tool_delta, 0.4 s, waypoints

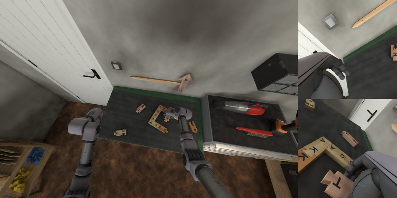R 182 915 281, 0 100 0, -86 0 51, 40, tips 15 19 124, 23 73 125, 5 73 125, -12 43 56, -28 40 51. L -329 696 205, 0 100 0, 0 0 -100, 66, tips 15 -6 124, 24 -87 125, 5 -87 125, -11 -40 66, -27 -38 59. Base. Head 0 63. Camera 1846, 0 89 45, 100 0 0

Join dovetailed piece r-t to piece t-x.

R500501500500500499485t501510498i500494499m500495498r500500500l500500500 L499500500500500500501t500500500i500500500m500500500r500500499l500500500 B498498492 E500500
